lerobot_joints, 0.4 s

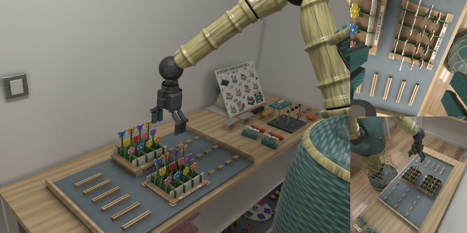R joints 153 11 18 110 -24 -48 127, 683 -150 277, 1 0 -100, -99 17 -1, 112. Torso joints 614. Base. Camera 53 749 833, 50 -75 -42, -82 -57 5
{"j1.pos": 152.7, "j2.pos": 11.2, "j3.pos": 17.6, "j4.pos": 110.2, "j5.pos": -24.2, "j6.pos": -48.3, "j7.pos": 127.3, "grip.pos": 100, "t1.pos": 614.0, "forward.pos": 0.0, "left.pos": 0.0, "turn_left.pos": 0.0}

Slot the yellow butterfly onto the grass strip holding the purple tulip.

{"done": true}
